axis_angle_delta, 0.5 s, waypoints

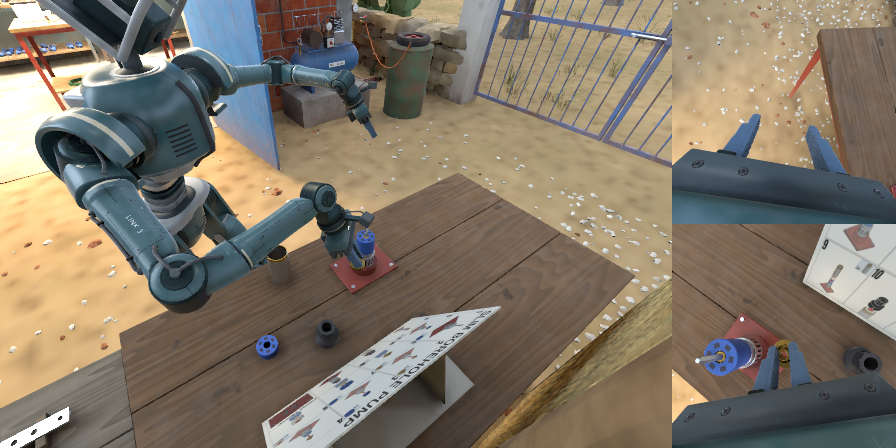R 563 -142 136, 44 1 -90, 3 -100 0, 15. L 533 441 196, 47 20 -86, 40 -91 1, 64. Base. Camera 603 -638 725, -14 71 -69, 98 18 -1

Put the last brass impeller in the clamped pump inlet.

right position: -1.8 8.0 7.8; rotation: -0.12 -0.07 -0.99 0.5; gripper: 0.8
base: 0.0 0.0 0.0
